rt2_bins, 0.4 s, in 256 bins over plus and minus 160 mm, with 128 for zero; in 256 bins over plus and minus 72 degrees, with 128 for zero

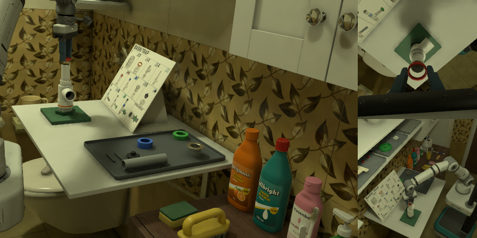R 339 564 236, 0 1 -100, -51 -86 -1, 39. Base. Camera 159 -966 525, 38 87 -31, 93 -37 9

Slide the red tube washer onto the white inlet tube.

0 128 128 113 128 128 128 188 128 128 128
